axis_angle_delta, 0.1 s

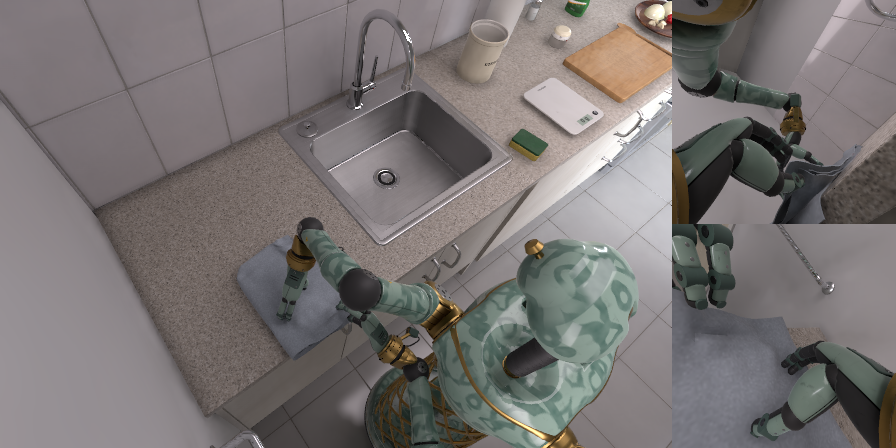R 278 -394 924, 1 0 -100, 89 46 1, 71, tips 13 -2 104, 18 81 105, 3 81 105. L 204 -303 954, 28 -87 -39, -12 38 -92, 25, tips 12 -20 105, 18 -58 105, 3 -58 105. Camera 453 -81 1867, -35 -39 -85, -80 60 5

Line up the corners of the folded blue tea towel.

right position: 0.0 0.0 -0.2; rotation: -0.07 1.00 0.01 0.4; gripper: 7.1; thumb: 0.0 0.1 0.0; index: -0.1 0.0 0.0; middle: 0.0 0.0 0.1
left position: 0.1 0.1 -0.2; rotation: 0.00 0.09 -1.00 3.5; gripper: 2.5; thumb: 0.0 0.0 0.0; index: 0.0 0.0 0.0; middle: 0.0 -0.1 0.0
